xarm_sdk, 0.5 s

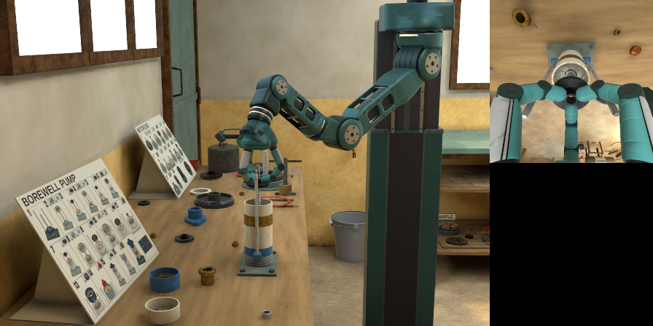R 458 -449 214, 0 0 -100, -86 51 0, 17, tips 0 -17 135, 14 8 135, -14 8 135. Base. Camera 1918 -336 565, -98 -10 -20, -9 100 -2
arm.set_servo_cartesian([457.8, -448.5, 214.1, 179.9, 0.1, -120.8])
arm.set_gripper_position(95)
arm.move_thumb(0.0, -16.8, 135.2)
arm.move_index(14.0, 8.1, 135.4)
arm.move_middle(-14.5, 8.4, 135.4)
base.move(0.0, 0.0, 0.0)

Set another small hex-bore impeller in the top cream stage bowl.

arm.set_servo_cartesian([459.2, -447.6, 209.1, 179.9, 0.1, -120.8])
arm.set_gripper_position(9)
arm.move_thumb(0.0, -12.5, 132.2)
arm.move_index(7.0, 3.1, 130.5)
arm.move_middle(-6.8, 3.8, 130.4)
